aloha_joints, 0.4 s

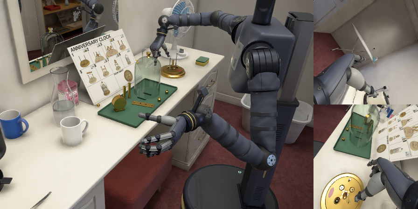R joints 64 77 -70 86 111 -74 -44, 461 -433 100, -29 -3 -96, 60 77 -20, 71, tips 15 -12 123, 15 105 124, 6 43 74, -10 40 66, -21 39 60. L joints -10 24 33 130 -20 -52 138, 447 562 290, 97 20 12, 19 -98 10, 96, tips 15 12 123, 21 -106 124, 4 -106 125, -13 -107 122, -28 -104 102. Torso joints 638. Camera 373 1229 762, 5 -86 -51, -99 -9 5
[-0.175, 0.424, 0.576, 2.272, -0.353, -0.915, 2.405, 1.00, 0.015, 0.012, 0.123, 0.021, -0.106, 0.124, 0.004, -0.106, 0.125, -0.013, -0.107, 0.122, -0.028, -0.104, 0.102, 1.108, 1.338, -1.214, 1.493, 1.929, -1.285, -0.766, 0.74, 0.015, -0.012, 0.123, 0.015, 0.105, 0.124, 0.006, 0.043, 0.074, -0.010, 0.040, 0.066, -0.021, 0.039, 0.060, 0.638]

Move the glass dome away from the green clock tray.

[-0.175, 0.424, 0.575, 2.272, -0.353, -0.916, 2.405, 1.00, 0.015, 0.012, 0.123, 0.021, -0.106, 0.124, 0.004, -0.106, 0.125, -0.013, -0.107, 0.122, -0.028, -0.104, 0.102, 1.149, 1.325, -1.183, 1.531, 1.949, -1.313, -0.566, 0.44, 0.015, 0.007, 0.125, 0.015, 0.082, 0.125, 0.006, 0.043, 0.075, -0.010, 0.040, 0.066, -0.021, 0.039, 0.060, 0.638]
